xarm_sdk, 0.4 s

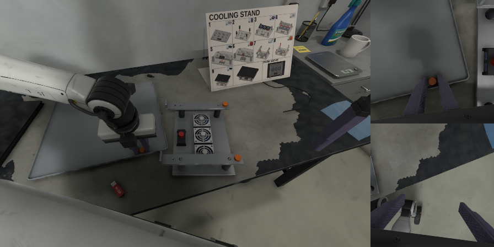R 392 -295 168, 0 0 -100, 0 -100 0, 128. L 351 220 18, 13 6 -99, 39 -92 0, 25. Base. Head 15 52. Camera 143 19 468, 60 16 -78, 25 -97 0
right.set_servo_cartesian([392.0, -294.9, 167.6, -180.0, 0.0, 0.0])
right.set_gripper_position(850)
left.set_servo_cartesian([350.8, 220.2, 17.6, 180.0, -8.4, 22.9])
left.set_gripper_position(165)
base.move(0.0, 0.0, 0.0)
head.move(14.5, 51.6)

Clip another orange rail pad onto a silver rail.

left.set_servo_cartesian([350.9, 220.2, 23.1, 180.0, -8.3, 23.0])
left.set_gripper_position(0)
base.move(-0.2, 0.0, 0.0)
head.move(14.4, 51.6)
